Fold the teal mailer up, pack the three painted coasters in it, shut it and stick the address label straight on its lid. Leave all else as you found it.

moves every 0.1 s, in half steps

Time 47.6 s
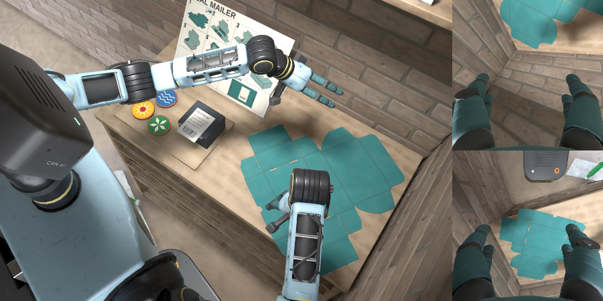C562 R535729322500600500438500579112t519434631i519566631m481566631r481434631e521697250 L555712407570571507449542575112t519566631i519434631m481434631r481566631e441686393

hold
hold
hold
hold
R498496506504502496500
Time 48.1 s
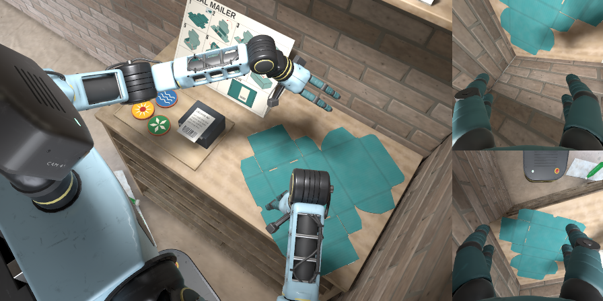C562 R535729322500600500438500579112t519434631i519566631m481566631r481434631e521697250 L554713406568573506448542574112t519566631i519434631m481434631r481566631e441685393

R505486524516506487500e480518511
R515470544529514475500e455536521
R530452553543526463500e429552528
R543440541547538457500e413556531
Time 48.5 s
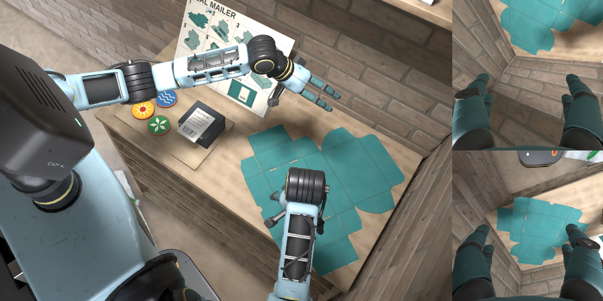C562 R538725328511599513443495582112t519434631i519566631m481566631r481434631e515702253 L554713406568573506448542574112t519566631i519434631m481434631r481566631e441685393

R551440518541544461500e413550527
R544454499529538469500e431534520
R528474491515524482500e458518511 L498498498
hold
